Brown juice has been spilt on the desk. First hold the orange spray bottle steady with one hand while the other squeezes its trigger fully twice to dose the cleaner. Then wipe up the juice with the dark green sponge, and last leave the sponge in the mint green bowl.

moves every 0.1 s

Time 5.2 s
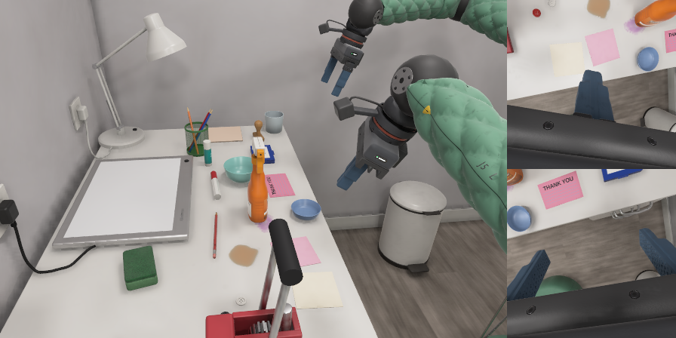C530 R554586515466594498491499600110e675536590 L540591392463590523524486596000e596575263

R484536464499501511500 L477515525506511514500
R484531466499500510500e467588496 L480513523506510513500
R483528467499500511500e470582490 L481513523506510513500
R480528462499500512500e467582484 L480513524506510514500
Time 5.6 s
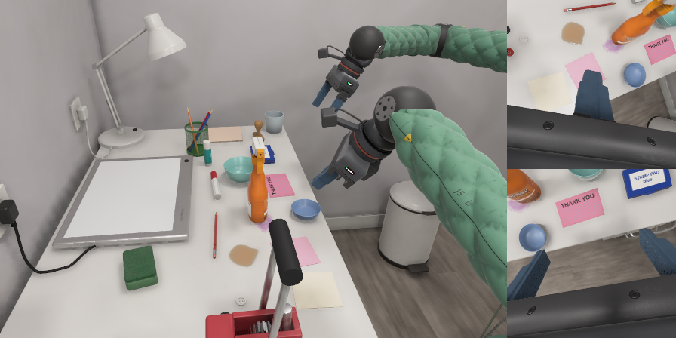C530 R546600501452588497491499600110e664566589 L530597403451580536541485590000e596584267

R478532460499501512500e466583478 L478515524506511515500
R475530460499501512500 L477516525506511515500
R475529459499501512500 L479516526507511515500
R476528459499501512500 L479515526507511515500
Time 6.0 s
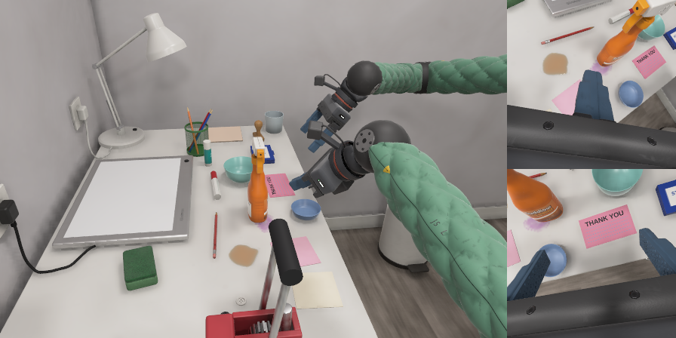C530 R536614485438579496493499600110e651596580 L521604413443565550557488581000e597593270

R476528458499501512500 L480516526507511515500e501523513
R476526458499501512500 L480516526506511514500e500521515
R476526457499501512500 L481515526506511514500e500521515
R479523461500501511500 L483514523506510513500
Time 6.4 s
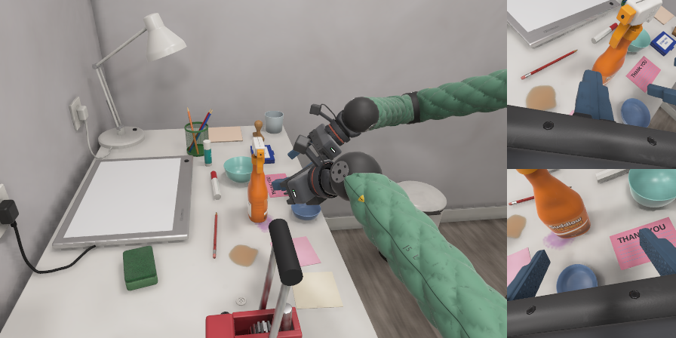C530 R524627465425566496495500600110e641619565 L511612425441547566573495569000e597602275

R483518468500500509500 L487511517505508511500
R489511477500500507500 L492507512503506508500
R494507487 L496503508502503505500
R499502495500500502500
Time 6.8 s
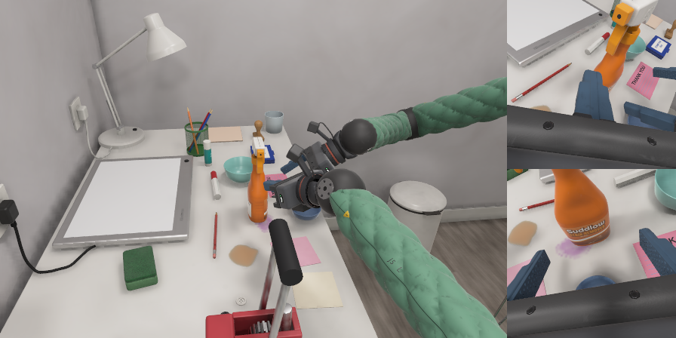C530 R520632457420560496495499600110e638630556 L507616430442539571577500563000e597606279

hold
hold
hold
hold
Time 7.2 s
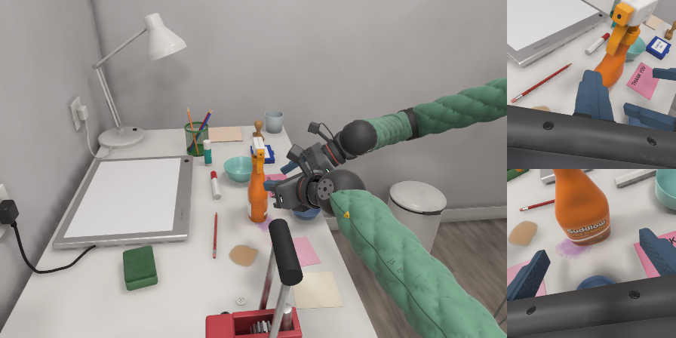C530 R520632457420560496495499600110e638630556 L507616430441539571577500563000e597607279

R501498499
R501497499 L502497499
hold
hold
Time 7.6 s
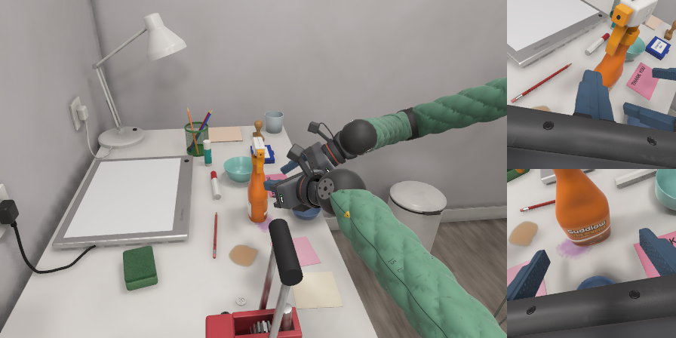C530 R520631457420560496495499600110e638630556 L507615430441539571577500563000e597607279

hold
R497499499500500500497 L500498501
R492501497500499500495 L498497503500499500500
R484504495500498500500 L497497506
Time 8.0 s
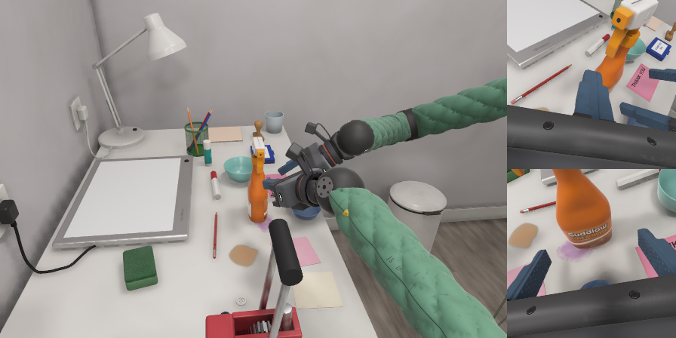C530 R518632456420560495494500600105e637630555 L507615431441539571577500564000e597607280

R477507494500497500497 L497498508500498500500
R472510495 L496497509
R472510496500498500500 L496497510500498500500
R476510496e486505487 L496497508
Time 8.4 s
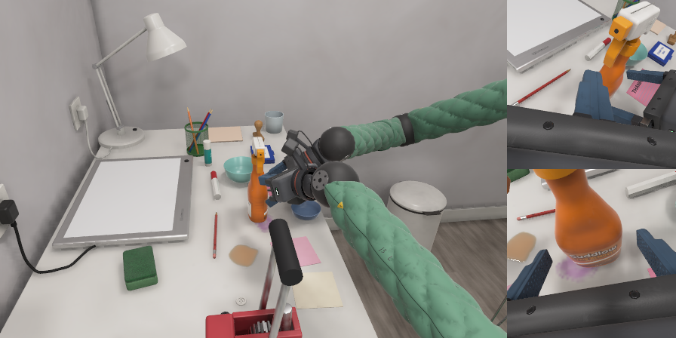C530 R506637454420560493491500600104e632633550 L504615435439539569575500566000e595608284

R480508497 L499498507
R486505498 L499497505
R492502499500500501460 L500497503
R496500499500500501460
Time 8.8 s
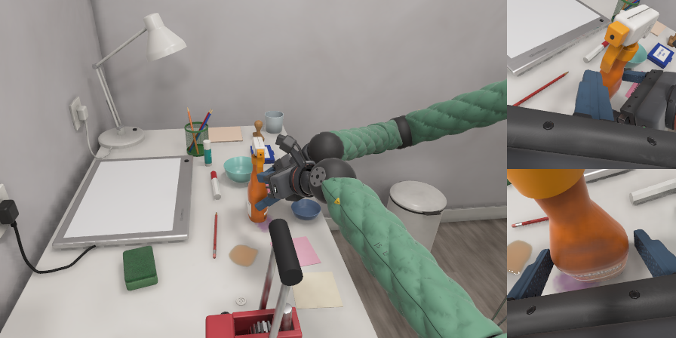C530 R501640454420560493491500600098e629634547 L504614437439539569575500566000e594608287

R499499499500500500460
R500498499500500500460
R501498499500500500490
R501498499500500500490
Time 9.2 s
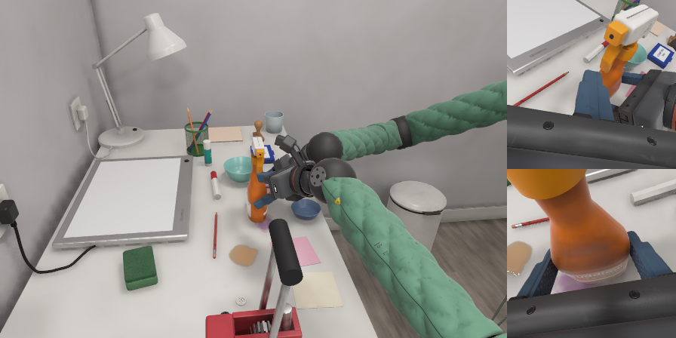C530 R500640454420560493490500600080e629634547 L504614437439539569575500566000e594608287

R501498500500500500490
hold
hold
hold
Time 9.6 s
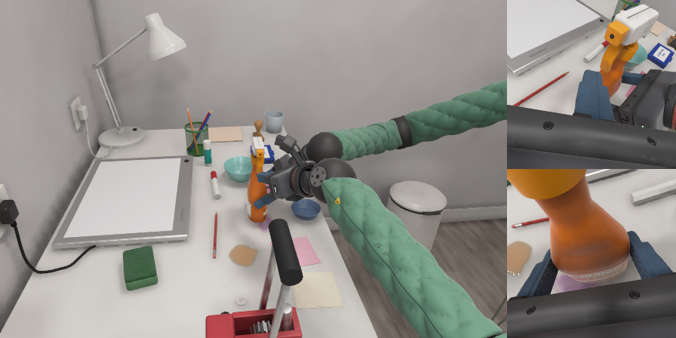C530 R500640454420560492490500600080e629634547 L504614437439539569575500566000e594608287

R501498499 L500499502
L499498506
L499498511
R501498499501500500500 L500498513
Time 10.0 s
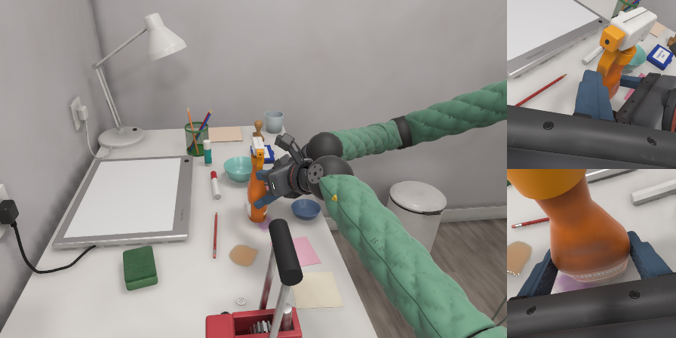C530 R500640454420560493491500600080e629634547 L503614440439539569575500566000e593609289

L500499515
R501498499502500500500 L500498515e494501517
R501498498503500501500 L500498515e494500516
L501497513e495499514
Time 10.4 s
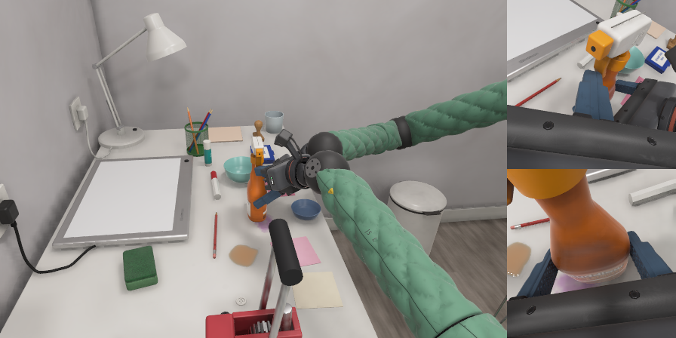C530 R500640454420559493491500600080e629634547 L502614445439539569575500566000e591609294

R502498496 Le496499510
hold
L502499504
R502498496504499500500
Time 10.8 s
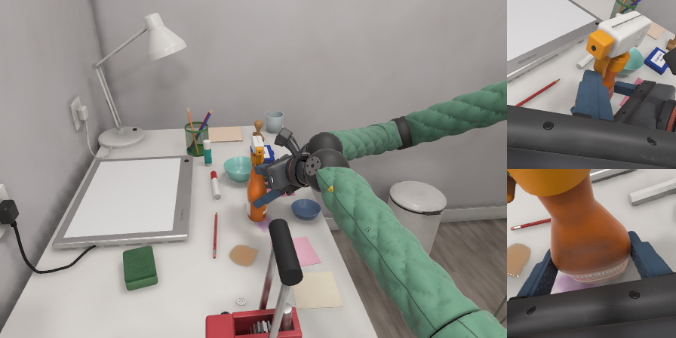C530 R500640454420559493492500600080e629635547 L502614445439539569575500567000e591609295

L502499503
R502498496503499500500 L502499498
L503499491
R502498497501499500500 L504498486
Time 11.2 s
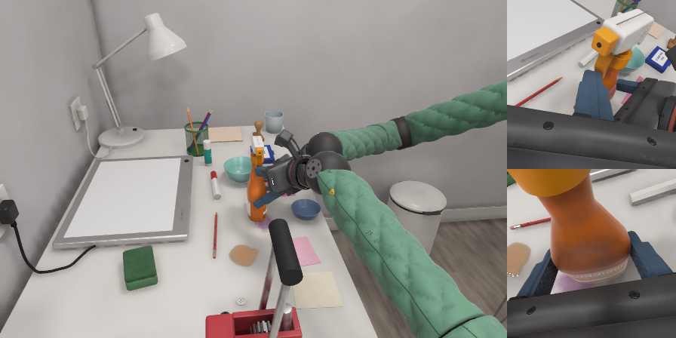C530 R500640454420560493491499600080e629634547 L502614443439539569575500566000e592609293

L504498486
R502498498500500500500 L503499489
L502499492
R501498499499500500500 L501498497
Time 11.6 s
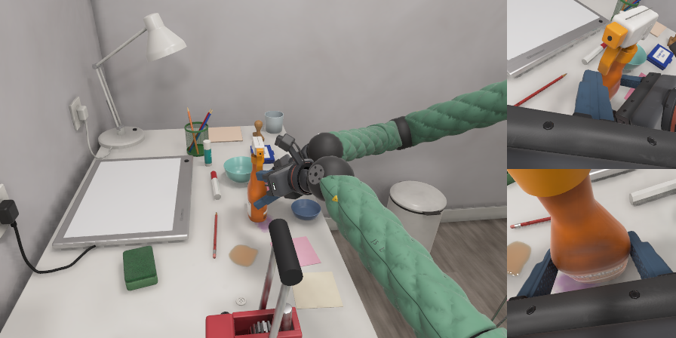C530 R500640454420560493491499600080e629635547 L503614439439539569575500566000e593609289

L501498503e497497505
R501498499500500500500 L500498508e496499511
R501498499501500500500 L500498512e495501514
L500499514e495502516
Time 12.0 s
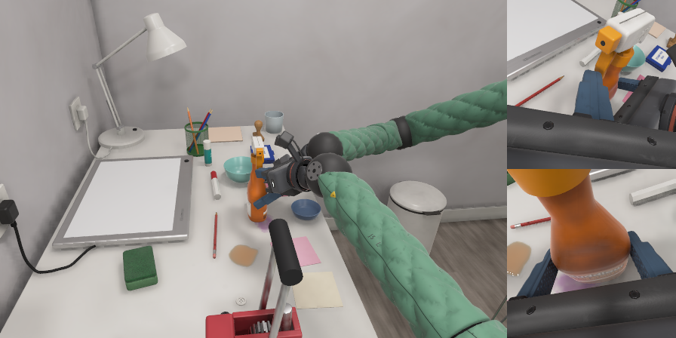C530 R500640454420560493491500600080e629634547 L503614442439539569575500566000e592609292

R501498498502500500500 L500499514e494501516
L500498512e495500514
R502498497 L501498509e496500512
R502498497503499501500 L502498507e497500509
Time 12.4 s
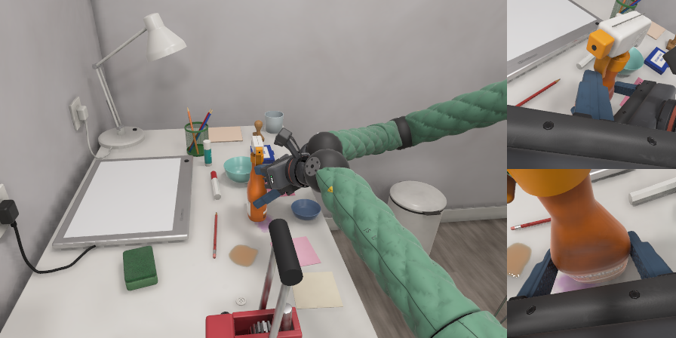C530 R500640454420560493492501600080e629634547 L502614445439539569575500566000e591609295

Le497499507
hold
hold
L502499498
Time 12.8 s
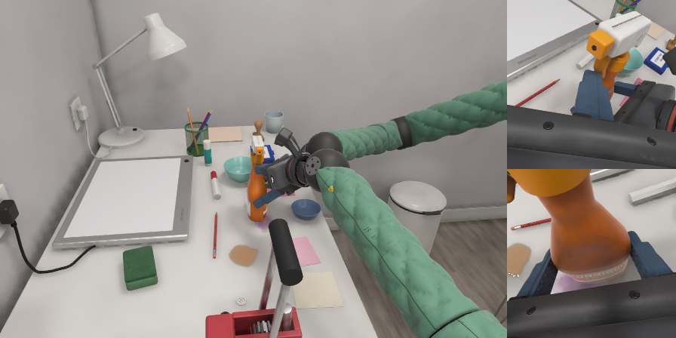C530 R500640454420559493492501600080e629634547 L502614445439539569575500567000e591609295

R502498496503499500500 L503499492
R502498497502499500500 L503498488
R502498497501499500500 L503498487
R501498498500500500500 L503499488
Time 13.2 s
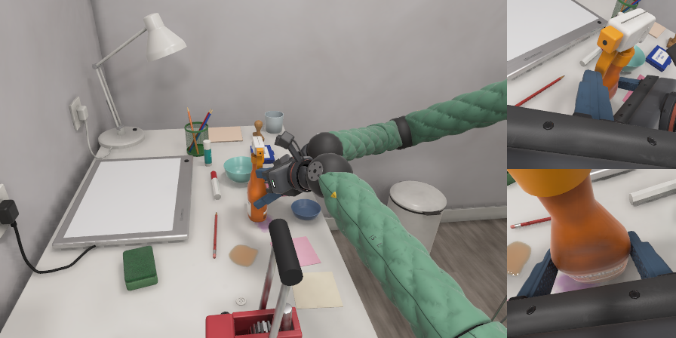C530 R500640454420560493491499600080e629634547 L503614441439539569575500566000e592609291

R501498499500500500524 L503499488
R501498500499500500500
L501498496
hold
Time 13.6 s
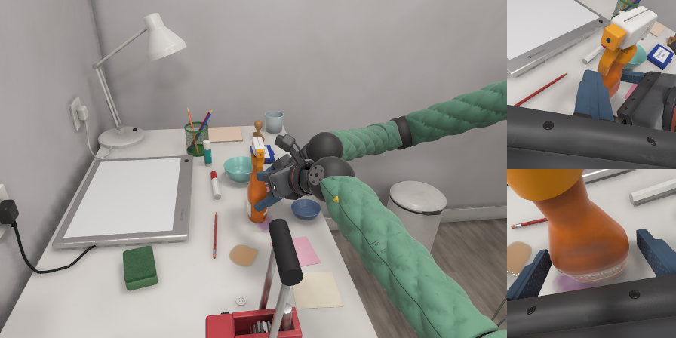C530 R500640454420560493491500600104e629634547 L503614438439539569575500566000e593609289

R501498499 L501499498
R505496499 L504498495
R509494500 L506498489e503499492
R517490501 L511498480e507499483
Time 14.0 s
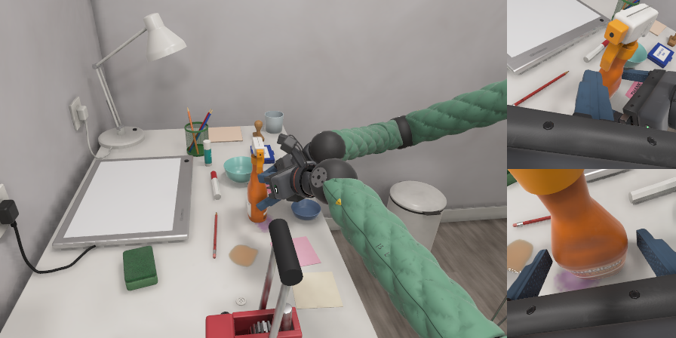C530 R502639454420560493491500600104e629634547 L504614435439539569575500566000e594609287

R524487501 L517498473e512500475
R529484501 L525498468e517502469
R530483500500501500496 L531498465e520503467
R526484492499503499500 L537499465e523505466
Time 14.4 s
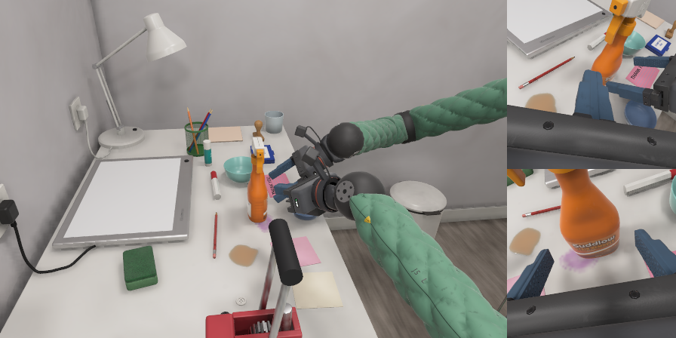C530 R512633455420560493491500600100e634631552 L513614424439539569575500566000e601610274

R520486483498506497496 L541500467e526506465
R509488469497511495500 L543500468e528506464
R498491458496514494500 L543500468e528504466
R487494452496517494500 L545500467e530502465
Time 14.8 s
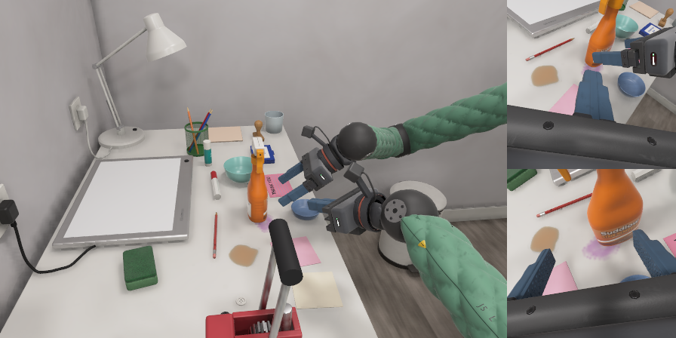C530 R516629441424565502507505600096e625639540 L532615409439539569575500566000e613612259

R478496453496518493500 L545499468e531501466
R471498456495518493500 L545498469e533500467
R465500461495518493500 L544499470e534499468
R459501466495518493500 L541499472e533497469
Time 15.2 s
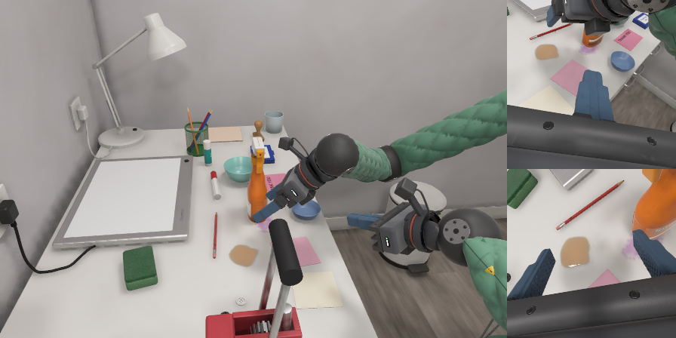C530 R503629424434573516534510594096e607645511 L550614396439539569575500566000e627613245

R456503470495518493500 L536499475e530496473
R454505476495518493500 L525498483e521496481
R451506478495518493500 L517498489500500500500e514496488
R450506482495518494500 L508500496e505498495
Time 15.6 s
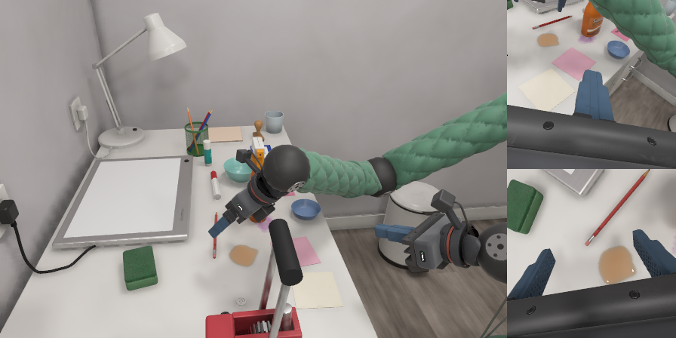C530 R483632414447581527557511581096e592641485 L559614389439539569575500566000e637611236

R451506484495517494500 Le501499498
R450506485494517494500
R450505486494517494500
R448505486494518494500e469455442 L502498501
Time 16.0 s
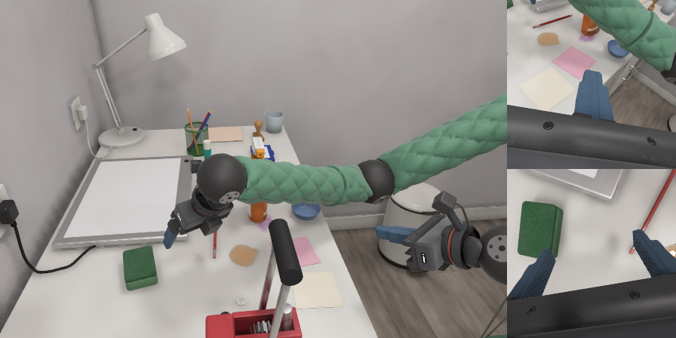C530 R462635407463588531577509563096e581631462 L560615389439539569575500566000e638611236

R450505485495517494500e469446442
R457503486496515495500e473442445
R463502487496513495500
R472501490496511497500
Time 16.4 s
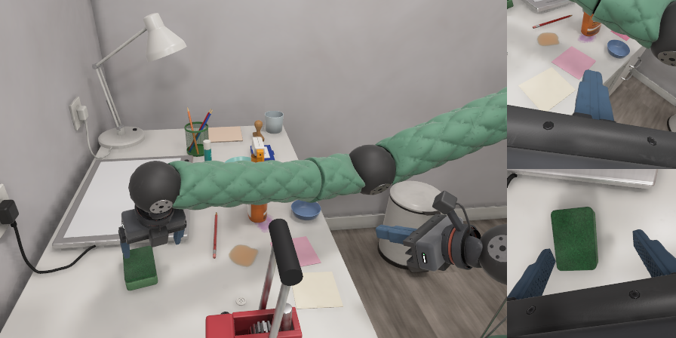C530 R445637400478592533589505545096e570609441 L560614389439539569575500566000e638611236

R480500493497508498500
R489499497
R497498501499501500500
L501499502
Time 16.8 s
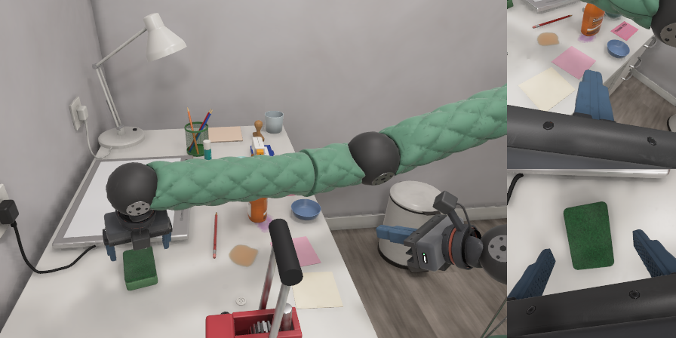C530 R441637398482593533592504540096e567597432 L560614389439539569575500566000e638611236

hold
hold
hold
hold
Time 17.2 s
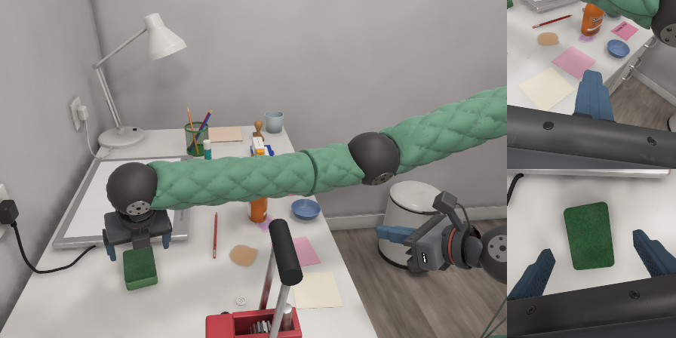C530 R441638398482593532591504540096e567597432 L560615389439539569575500566000e638611236

R502499501 L501499502
L501499503
hold
hold
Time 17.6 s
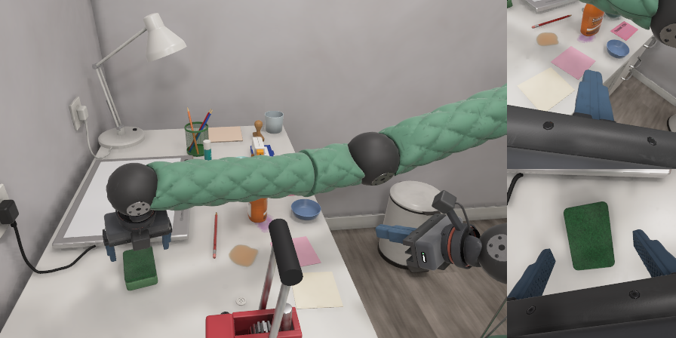C530 R440638398482593532591504540096e567597432 L560615390439539569575500566000e637612236

R502498502500500500497
R501502503
R499507504
R498514505500499501497
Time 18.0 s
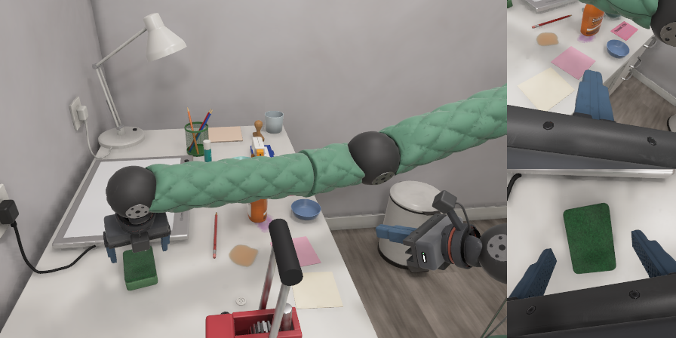C530 R440640399482593532592504540093e567596432 L560615389439539569575500566000e638612236

R498518506
R499521507
R500518506499500500500
R501513505
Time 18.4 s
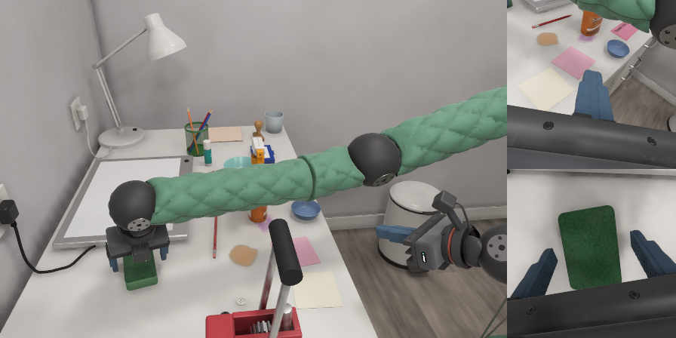C530 R438649401481593532591504541090e567597431 L560615389439539569575500566000e638612236

R502507503500500500460
R503502502500500500460
R504500502500500500475
hold
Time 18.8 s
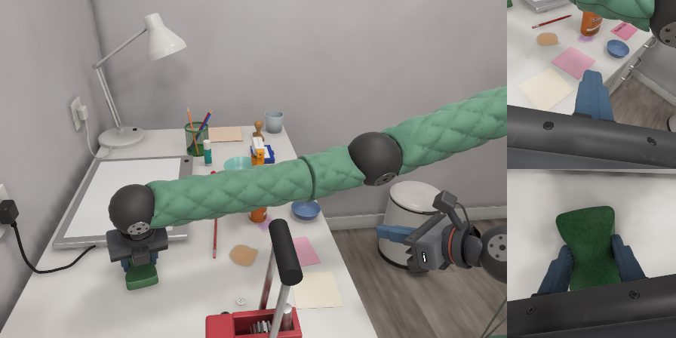C530 R438650401481593532591504541047e567596430 L560614389439539569575500566000e638611236

hold
hold
R503499502500500500497
hold
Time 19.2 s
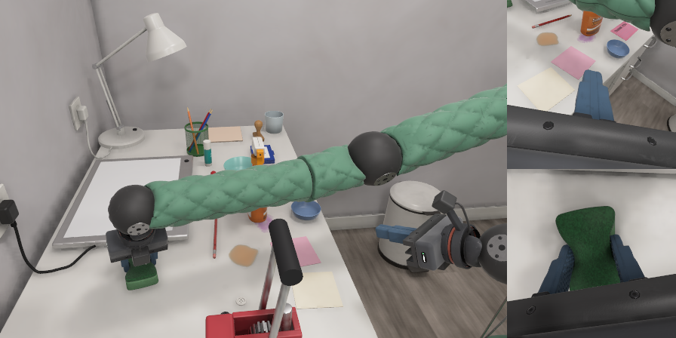C530 R438650401481593533591504541046e567595430 L560615389439539569575500566000e638612236

hold
R504494502
R505488501
R508481501499498501500
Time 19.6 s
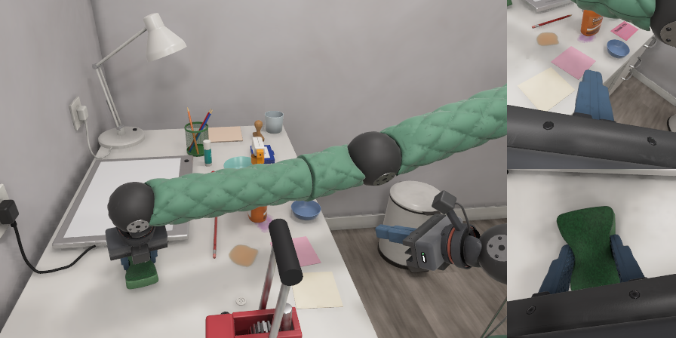C530 R438649401481593533591504541045e567596430 L560615389439539569575500566000e637612236

R513477500499495501500
R521481502500490500500
R528486500500487500500
R536493501500484499500e514540529
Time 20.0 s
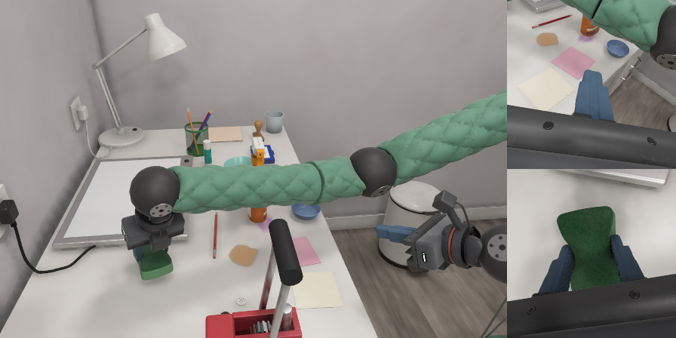C530 R447641401476593529584505554045e571611441 L560614389439539569575500566000e638611236

R540496501500482499500
R542497501500481499500
R543498500500481499500
R543498499500480500500
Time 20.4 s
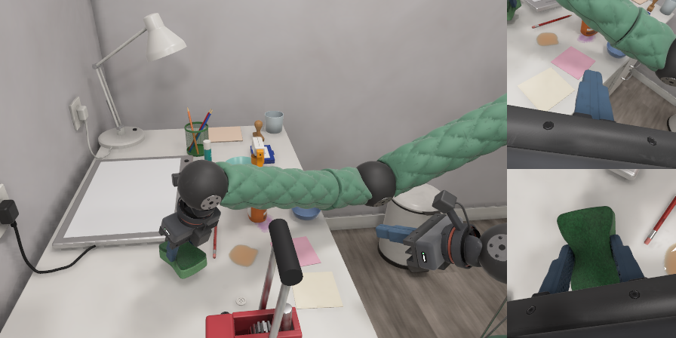C530 R464640401469593521567505574045e579628455 L560614389439539569575500566000e638611236

R543499498500480500500
R542500497500481499500e517522525
R543501496500481499500
R543502497500481499500
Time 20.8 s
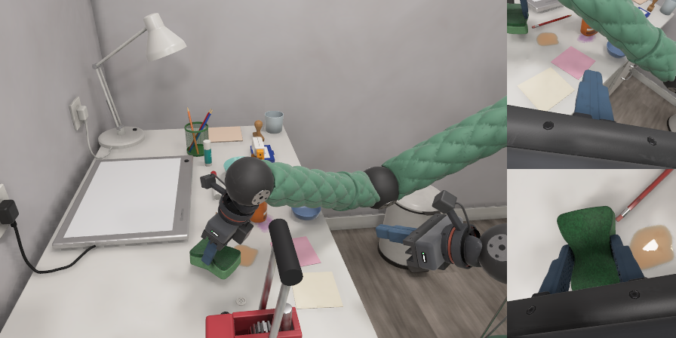C530 R479640400465593514547505588045e587639467 L560615389439539569575500566000e638611236

R542503495500481499500
R540504494500481499500
R538507494500482499500
R529511495500486500500
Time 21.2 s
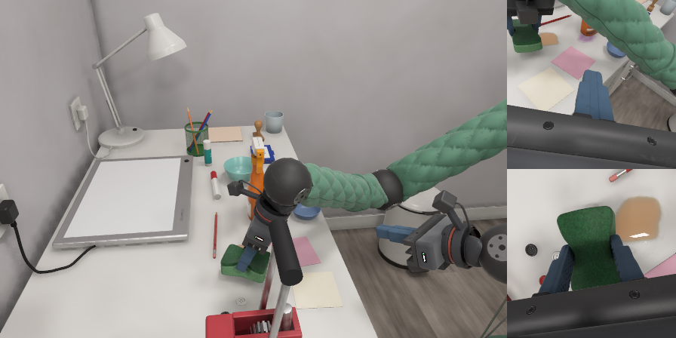C530 R497643397463593503520505598045e595647476 L560615389439539569575500566000e638611236

R521515497500491500500
R511517499500495499500
R506518499e505505503
R502514500
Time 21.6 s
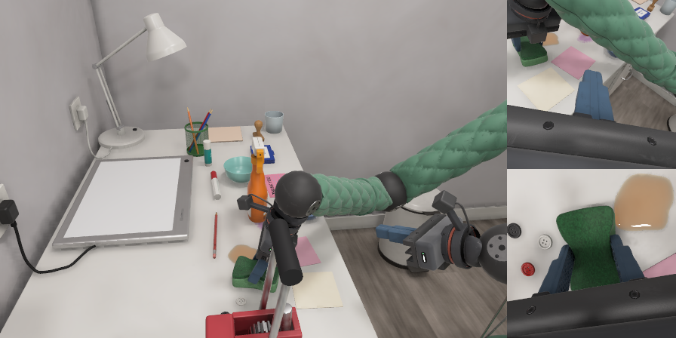C530 R501650396463593501513504599045e599651479 L560615389439539569575500566000e638612236

R501509501
hold
R500504501
hold
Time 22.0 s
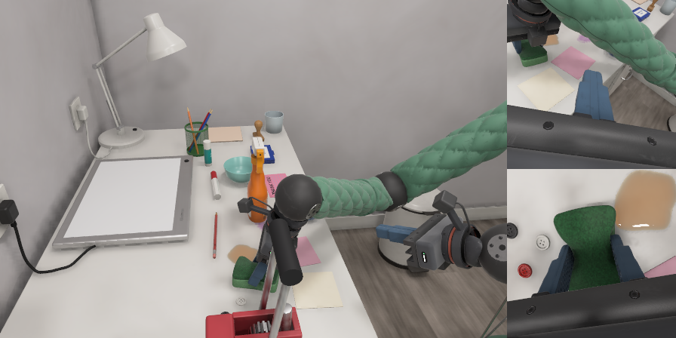C530 R501651396463593501513504599046e600651480 L560615389439539569575500566000e638612236

hold
R499502506
R498502511
R495502519
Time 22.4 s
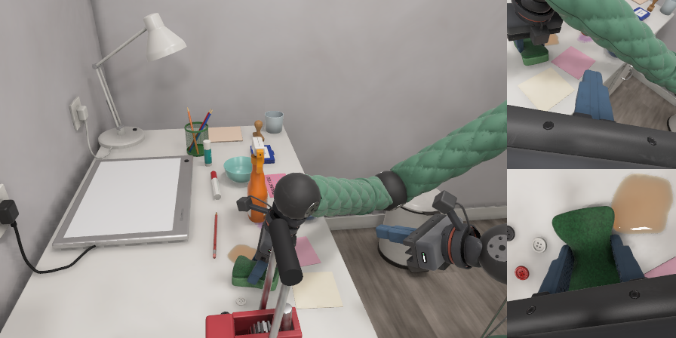C530 R500652398463593501513505599046e600651481 L560615389439539569575500566000e638612236

R493502525
R492502528
R492501528
R492501529
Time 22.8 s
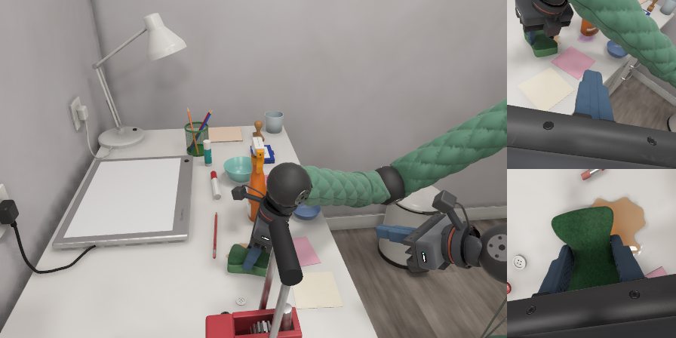C530 R497651408463593500513505599046e601650487 L560615390439539569575500566000e637612236

R492502528
R493502528
R493501525
R497501517
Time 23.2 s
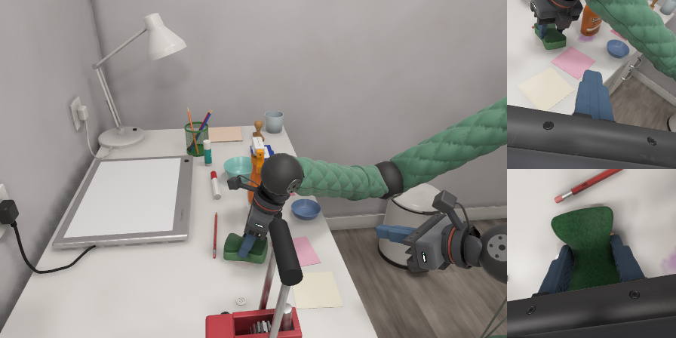C530 R494652418463593500513505599046e602649493 L560615390439539569575500566000e638612236

R501501508
R505502495
R507502485
R509501478e496501486
